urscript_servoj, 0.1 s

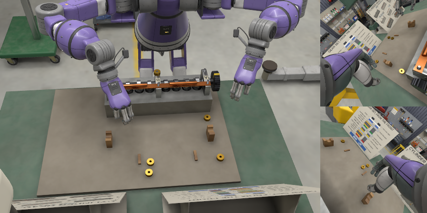R joints 130 55 -96 100 84 -61 25, 574 -192 168, -1 0 -100, 92 40 -1, 35, tips 14 22 125, 24 72 125, 6 72 125, -10 40 66. L joints 133 65 -94 112 88 -63 21, 514 207 186, 0 1 -100, -87 49 0, 35, tips 15 -22 124, 24 -72 126, 6 -72 125, -10 -40 66. Torso joints 430. Base. Camera 1261 -134 1001, -65 6 -76, 8 100 1
servoj([2.2678, 0.9548, -1.6700, 1.7465, 1.4714, -1.0582, 0.4361]) # right
rq_move(163) # right
set_thumb([0.014, 0.022, 0.125]) # right
set_index([0.024, 0.072, 0.125]) # right
set_middle([0.006, 0.072, 0.125]) # right
set_ring([-0.010, 0.040, 0.066]) # right
servoj([2.3228, 1.1302, -1.6454, 1.9589, 1.5417, -1.0935, 0.3587]) # left
rq_move(162) # left
set_thumb([0.015, -0.022, 0.124]) # left
set_index([0.024, -0.072, 0.126]) # left
set_middle([0.006, -0.072, 0.125]) # left
set_ring([-0.010, -0.040, 0.066]) # left
set_torso([0.430])
set_base([0.000, 0.000, 0.0000])

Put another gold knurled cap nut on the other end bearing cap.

servoj([2.1986, 0.8258, -1.6924, 1.5861, 1.5092, -0.9545, 0.2916]) # right
rq_move(164) # right
set_thumb([0.015, 0.022, 0.125]) # right
set_index([0.024, 0.071, 0.125]) # right
set_ring([-0.010, 0.041, 0.066]) # right
servoj([2.2663, 1.1218, -1.6403, 1.9459, 1.6164, -1.0300, 0.1746]) # left
rq_move(161) # left
set_thumb([0.015, -0.022, 0.125]) # left
set_ring([-0.010, -0.040, 0.065]) # left
